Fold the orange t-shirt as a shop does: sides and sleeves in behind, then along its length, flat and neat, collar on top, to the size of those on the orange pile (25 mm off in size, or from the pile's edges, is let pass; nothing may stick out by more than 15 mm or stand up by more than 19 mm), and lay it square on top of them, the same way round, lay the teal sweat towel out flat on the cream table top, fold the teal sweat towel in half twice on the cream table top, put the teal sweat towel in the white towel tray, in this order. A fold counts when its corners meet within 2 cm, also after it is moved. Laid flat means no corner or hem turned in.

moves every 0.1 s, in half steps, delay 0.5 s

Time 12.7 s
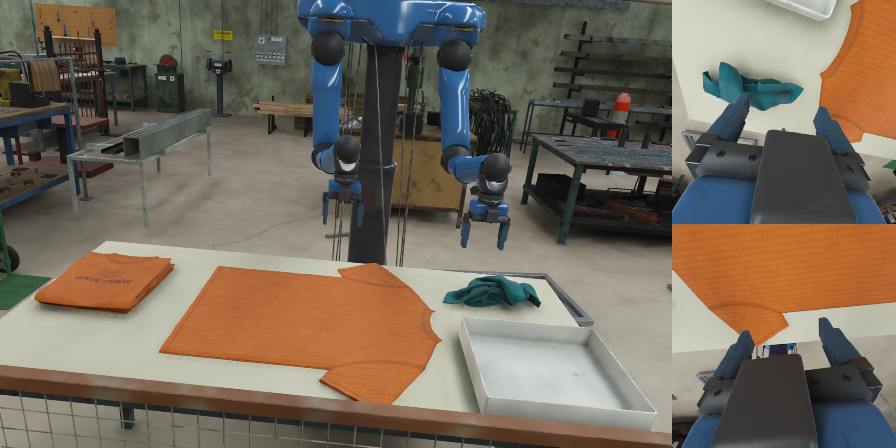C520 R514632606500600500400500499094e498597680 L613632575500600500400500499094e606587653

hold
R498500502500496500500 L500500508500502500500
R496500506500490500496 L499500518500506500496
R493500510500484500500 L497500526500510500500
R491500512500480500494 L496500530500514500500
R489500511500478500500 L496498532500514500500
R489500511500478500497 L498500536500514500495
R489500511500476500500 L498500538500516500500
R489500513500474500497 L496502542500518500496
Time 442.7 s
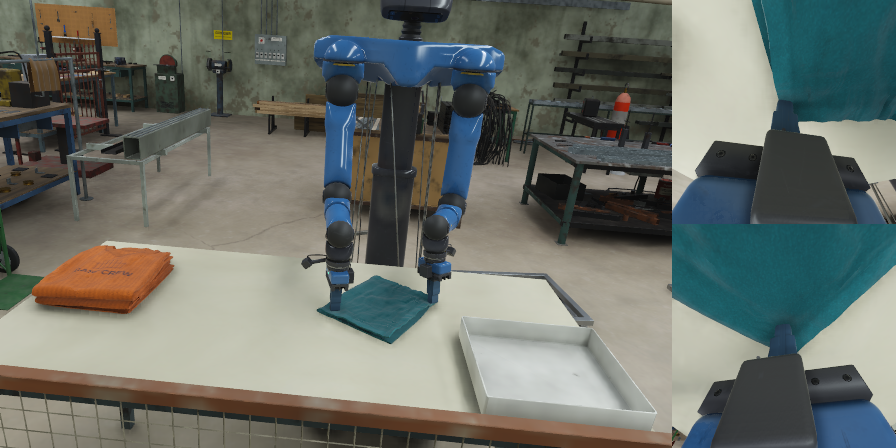C520 R512683565500600500524500403000e510622644 L586683587507599490440512579000e612631667

R524504495500476500500 L490502548502478504500
R524502495500478498500 L490502544502478504500
R524502497500480498500 L489502540502480502500
R522504497500480500500 L489502536502482500500
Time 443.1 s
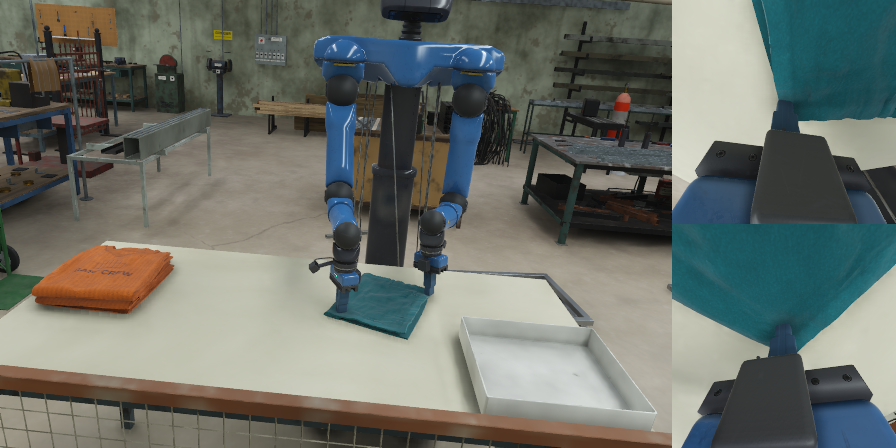C520 R517683563500600500540500409000e511621643 L586683598507600493428510568000e615631673

R520502499500482500500 L491502534502482500500
R518502499500484500500 L491502530502484502500
R518502499500486500500 L491502526502486502500
R512502500 L495502516
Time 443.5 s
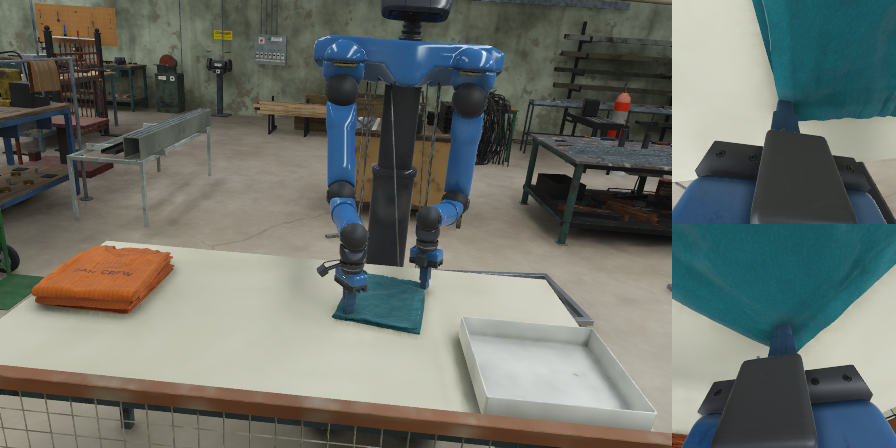C520 R522683562500600500555500417000e513620642 L584683608506600495417508555000e618631680

L498502506500498500500
hold
hold
R500488500 L500480500
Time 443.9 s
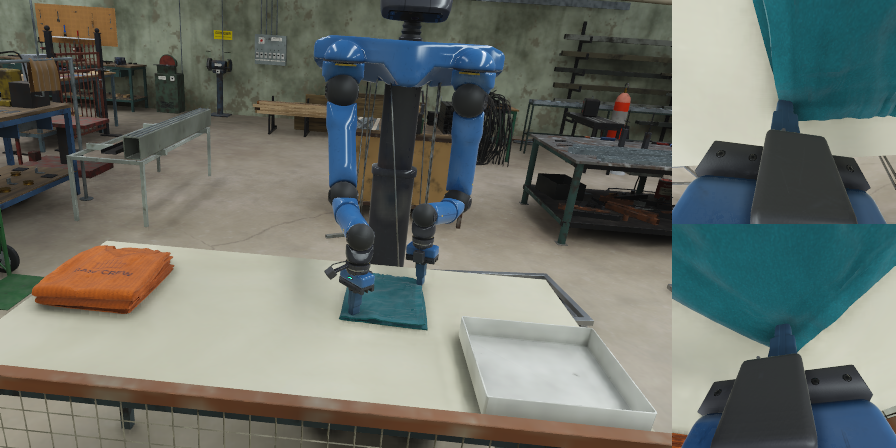C520 R526683562500600500566500425000e515620641 L581683616506600497410507543000e621631684

R500472500 L500462500500502500510
R500464502500502500500 L500464500500508500507
R500464506500506500510 L500476500500514500509
R501466518500512498508 L498484500500520500500
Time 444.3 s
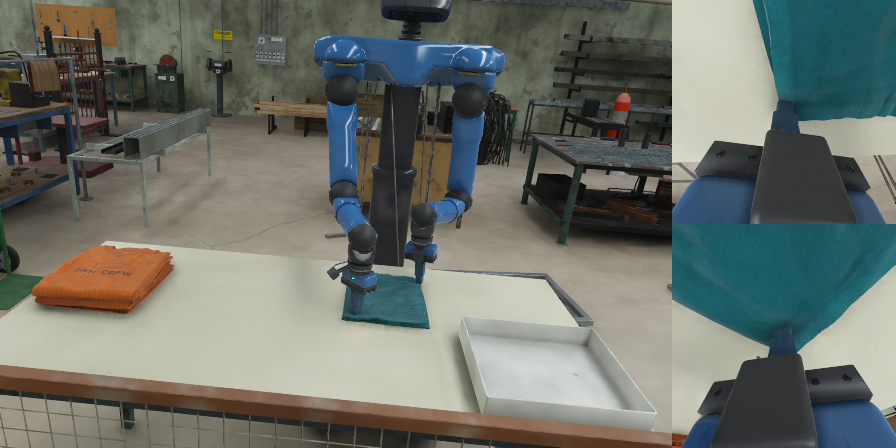C520 R527683562500600500567500426000e515620641 L581683617506600497410507542000e621631685

R501468532498516498512 L498486500500526500505
R502470550498518500500 L498486502498530500500
R502472564498518500518 L498486502498530498506
R501478572498520498500 L498488502500532498500
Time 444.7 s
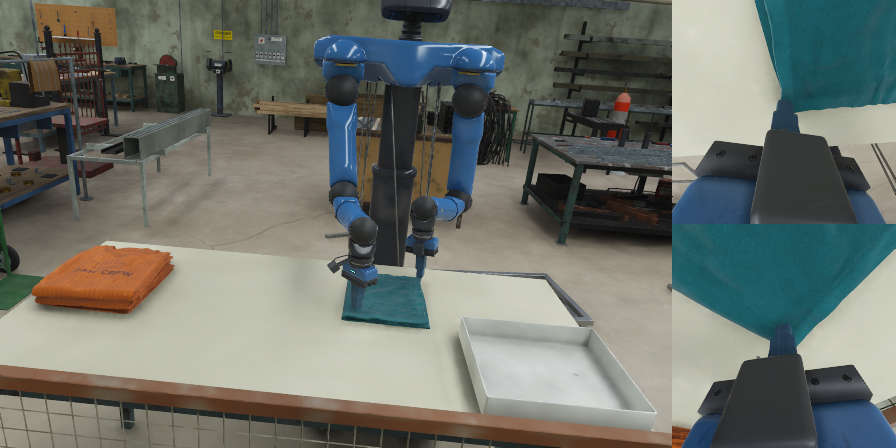C520 R527676562500600499565500424000e515620641 L581676617506600497412507547009e621631684

R501488572498522498506 L498488502500534500506
R503496570498524500500 L498488504498534500500
R502498568498524500507 L496490504498536500507
R502500566498524498500 L496492506500536500500
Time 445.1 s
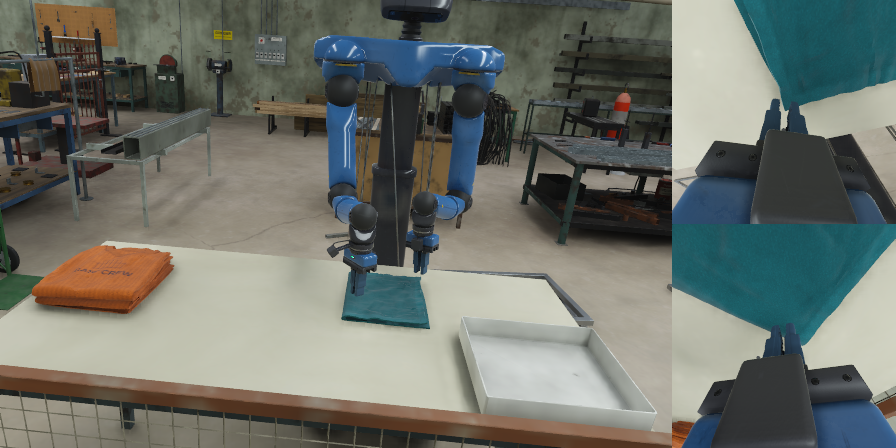C520 R527670570500600498556498417015e514623648 L581673617505600495423507563020e621631685

R502502566498526498506 L496492506500536498506
R502502566498524498500 L496494506498534498500
R500502566498524500507 L494494506498534500505
R500502564498524500500 L494494506500532500500
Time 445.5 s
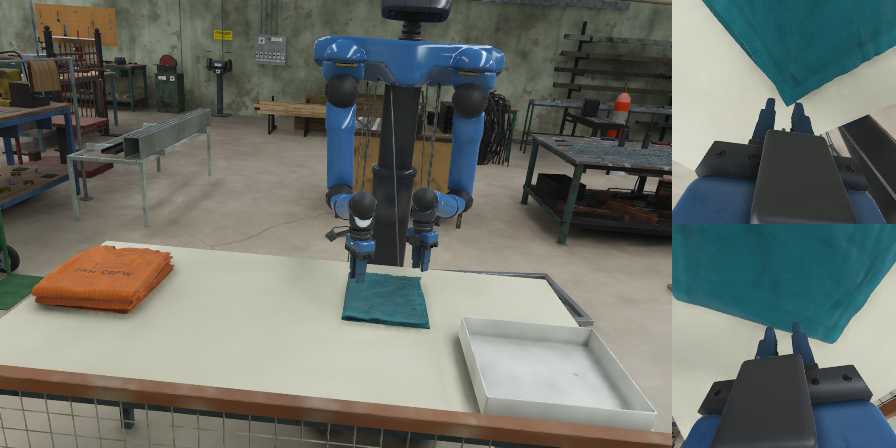C520 R527667588500600495539495408031e512630667 L580670617504600492444508583033e622631686

R502500562498522498505 L496496508500530500505
R502502558498520498500 L496498508500530500500
R502502554498518500504 L494498508498528500504
R500502550498518500500 L494498506498524500500
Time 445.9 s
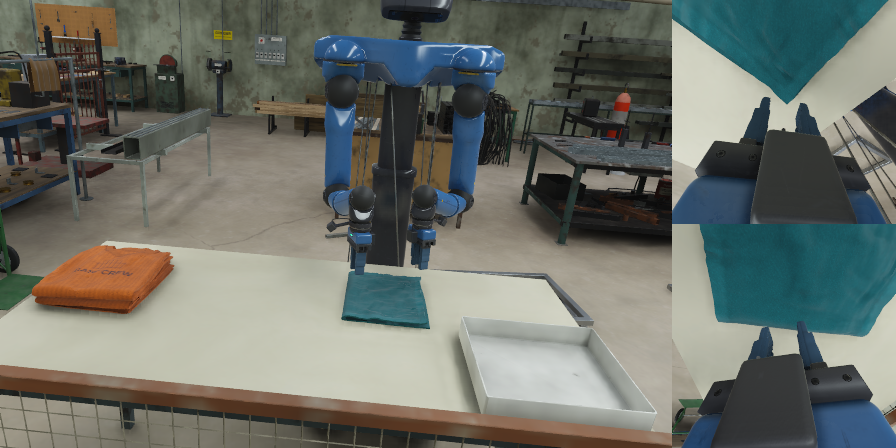C520 R528668603500600493521493402044e509631681 L579669619502600491469510595044e623631687

R502502548498516498503 L496500506500522500503
R502502542500514498500 L496500506500520500500
R501502534500512500500 L496500504500516500500
R501500518 L498500502500510500500
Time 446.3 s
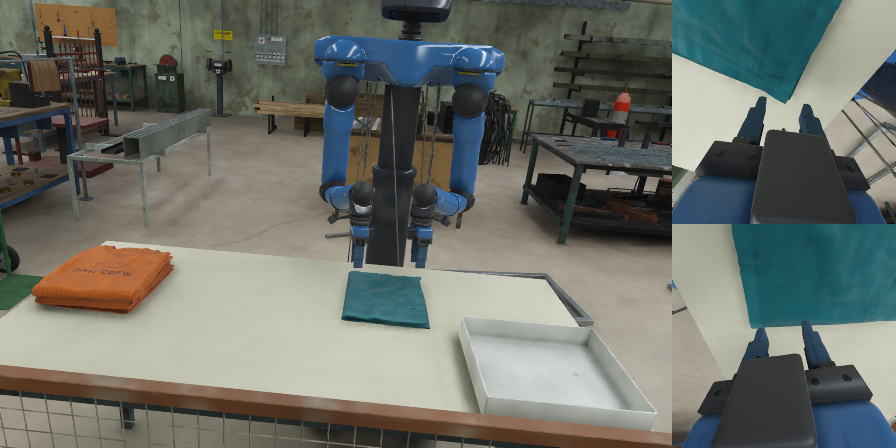C520 R528668616500600491505491401053e505631695 L578668621500599490491510599053e625630688

R500500506
hold
hold
R498512494 L498510494
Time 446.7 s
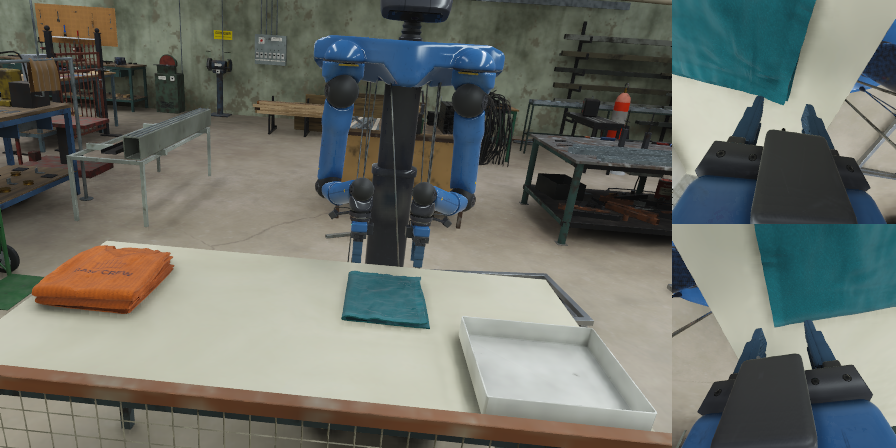C520 R528668625499599489493489401056e501629703 L577668622499599490506510599056e625630689

R498524490502500500500 L494522488502500498500
R498534488504500500500 L493532484504500498500
R498538488504500500497 L493538484504500500497
R500542492 L496542488
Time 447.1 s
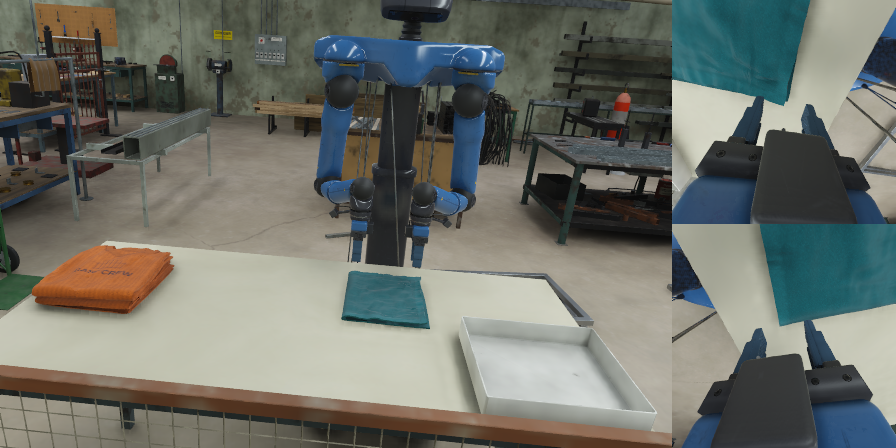C520 R528668626499599490493490401056e501629704 L577668622499599490508510599056e626630689

R500540496502500498497 L498540494502500500500
R500536500502500498497 L500536498502500500497
R500528500 L500528500
R500516500 L500516500
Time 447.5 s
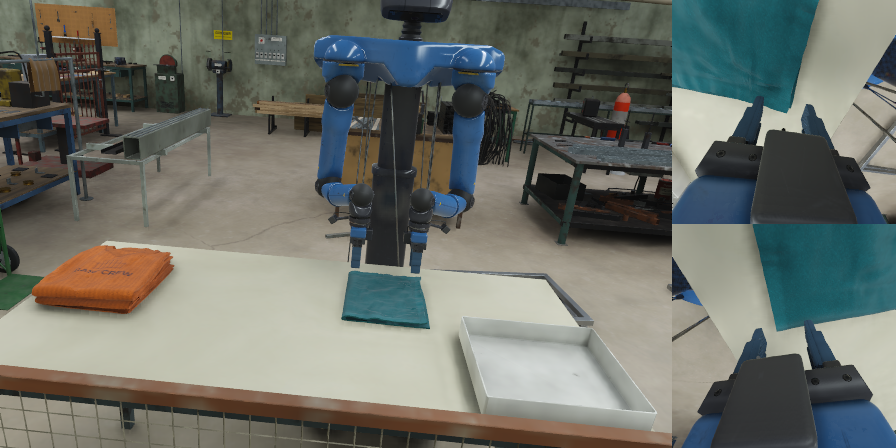C520 R528675623499600492493492401056e502630702 L576675619500600492508508599056e623631686

hold
hold
hold
hold
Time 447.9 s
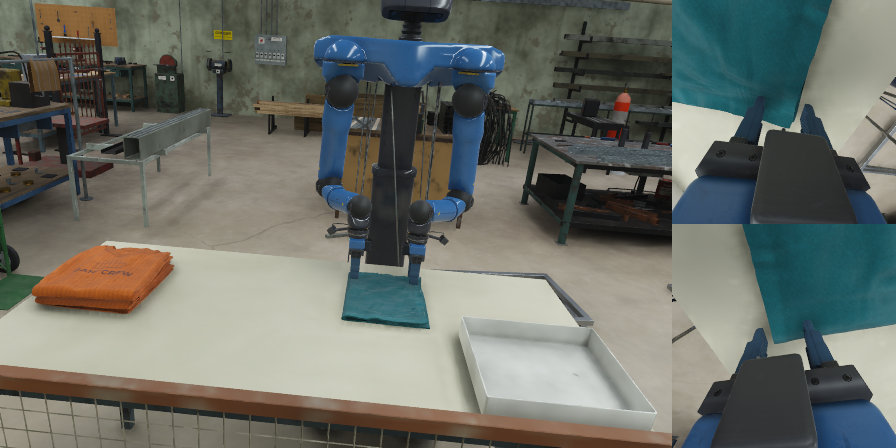C520 R528683623500600493493493400053e503630702 L576683618500600494508506599053e623631686

R500504500498500502496 L500504502496500500496
R500504500494500502500 L500504500494500500500
R500502498494500500500 L500504498494500500500
R500504496496500500500 L500504496
R500504494 L500504494498500500496
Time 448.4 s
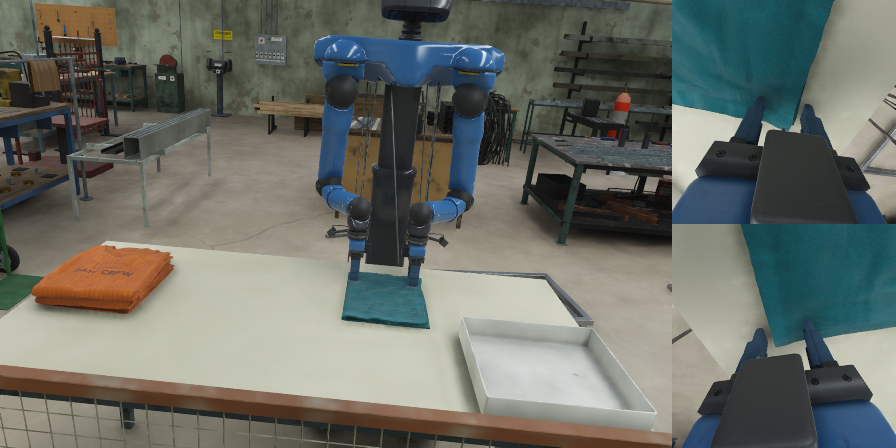C520 R528683623500600492493492401053e502629702 L576683618499600493508507599053e623631686

R500504492498500500496 L500504492498500500500
R498504490496500500500 L500504492498500500496
R498504492496500500496 L500504492496500500500
R498504490 L500504492498500500496
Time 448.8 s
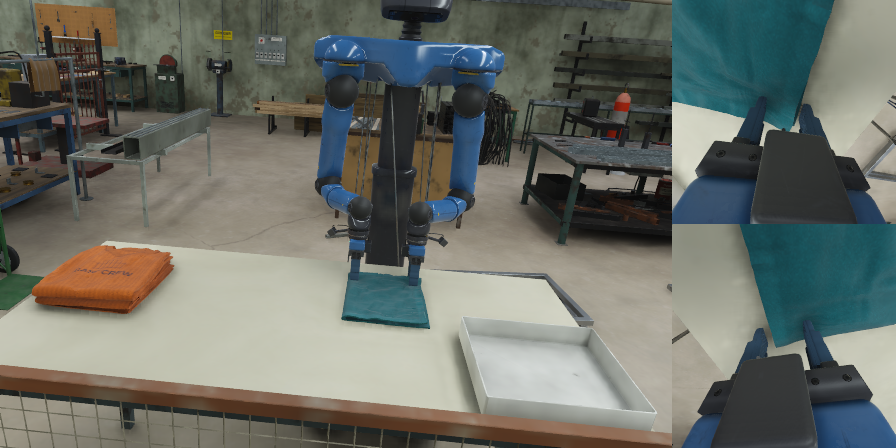C520 R528683622499599488493488401049e501629704 L576684618499599488508512599049e624630688

R500504490498500500496 L500504490
R500504488 L500504490500498500496
R500504490500500500496 L500504490
R498504490 L500502492500500500496
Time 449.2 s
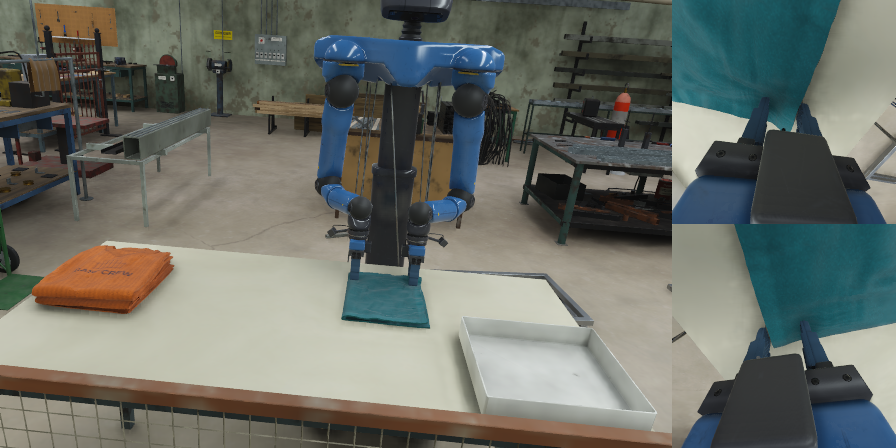C520 R528683621499599487493487401042e501629704 L575683617499599486508514599042e625630688

R498504492500500500496 L502502494
R500504492 L502504494500500500496
R500502494500500500496 L500504492
R500502492 L500504492502500500496
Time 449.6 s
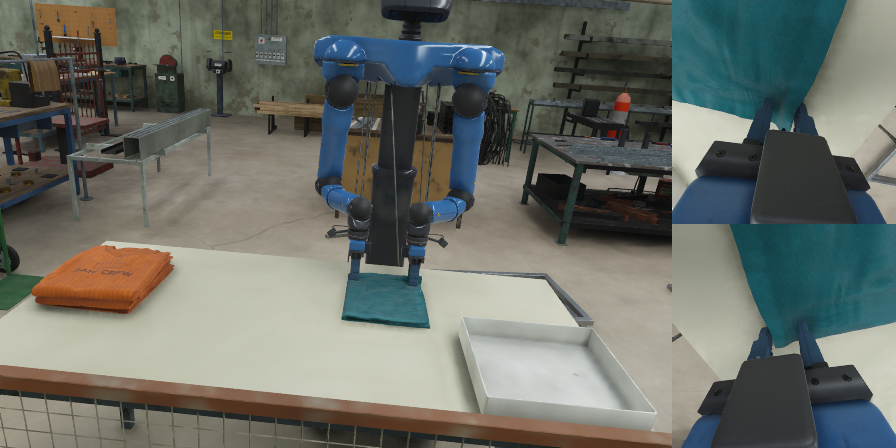C520 R528684620499599486493486401034e502629703 L575684615499599486507514599034e624630687

R500504492500500500496 L500504492
L500504494500500500496
R500504498500500500496
L502504500502500500496
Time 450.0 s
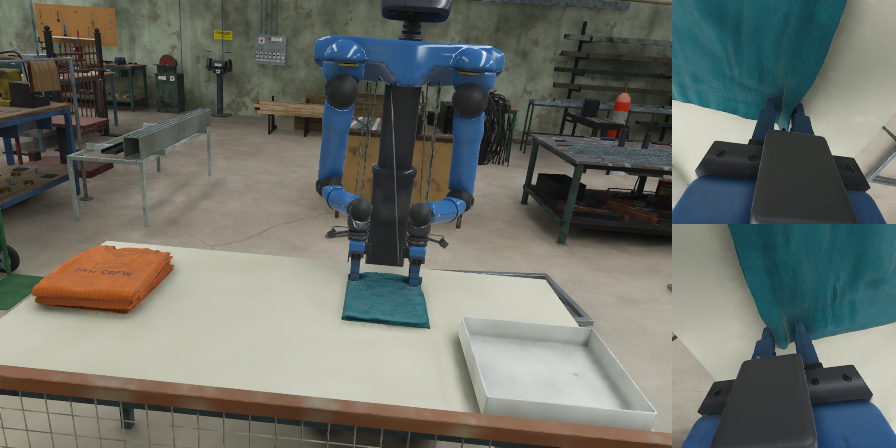C520 R528683618499599486493486401026e503630702 L575683614499599486507515599026e623631686

R498504500502500500496
L500504500500500498496
R500504502502500502496
L502506500502500500496
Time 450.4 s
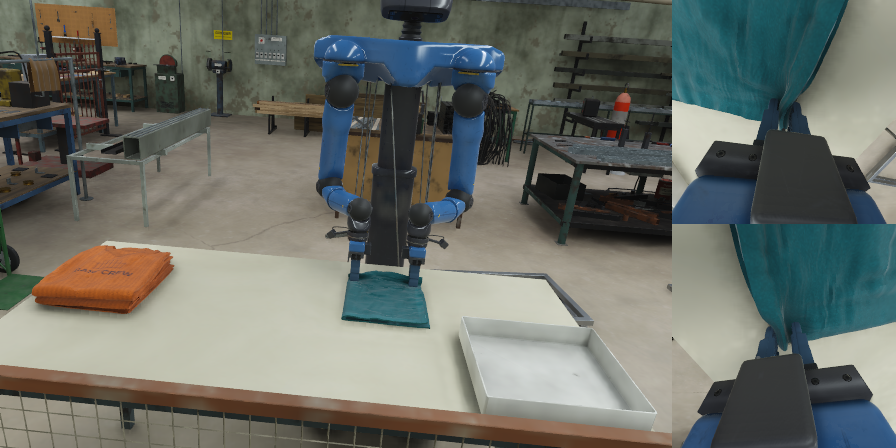C520 R528683617499599485493485401019e503630701 L575683613498599486507515599019e623631686

R500506502502500500496
L500504500502500500496
R498506502502500500496
L500506500500500500505
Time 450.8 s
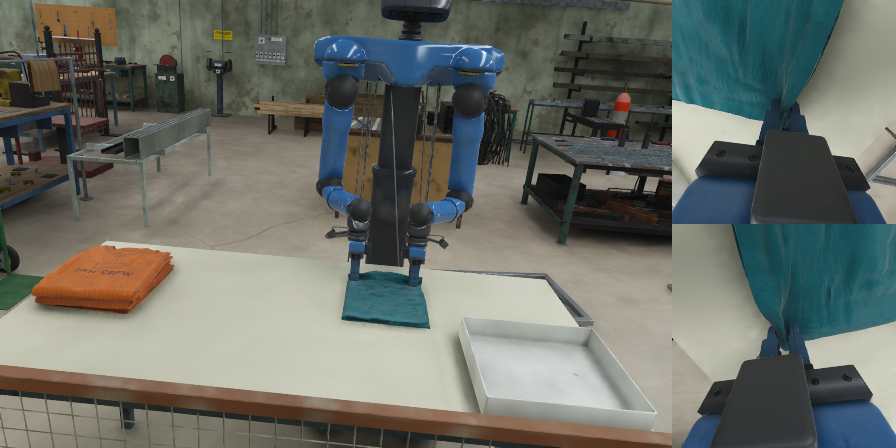C520 R528683617499599485493485401015e503630701 L575683613499599485508515599015e623631686

R500502500500500500505 L502502500
R498484498494500500500 L502484496494500500500
R498462494490500502500 L500464492488500500505
R499452486486500503505 L497452484486500501505
